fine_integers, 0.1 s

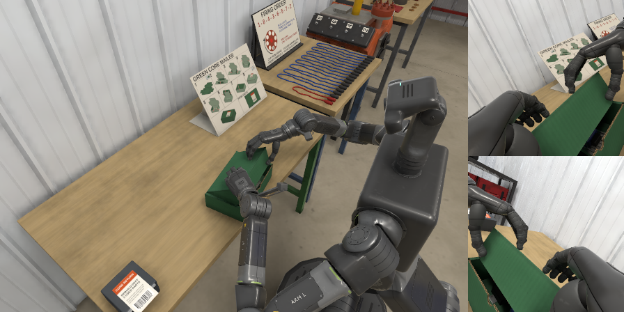R 462 -70 946, 17 50 -85, 74 51 44, 62, tips 15 8 125, 21 85 126, 4 85 125, -13 86 122, -27 88 109. L 454 63 945, 23 -47 -85, -80 41 -44, 62, tips 15 -8 124, 21 -85 126, 4 -85 125, -13 -85 122, -28 -87 109. Base. Camera 118 691 1796, 36 -61 -71, -86 -51 0
46191,-7019,94577,-12806,-26699,-8367,6208,1538,823,12454,2109,8549,12572,428,8513,12512,-1271,8591,12184,-2718,8805,10943,45358,6316,94513,14589,-26100,8490,6194,1520,-846,12428,2107,-8536,12550,368,-8544,12508,-1269,-8522,12195,-2767,-8747,10940,0,0,0

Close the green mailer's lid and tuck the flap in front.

46503,-6864,94016,-12184,-27266,-8760,6125,1462,867,12455,2104,8467,12571,430,8498,12510,-1269,8606,12185,-2710,8804,10943,45755,6166,93941,13878,-26835,8766,6153,1519,-826,12435,2109,-8525,12503,371,-8546,12510,-1266,-8537,12196,-2762,-8745,10941,7,-3,3
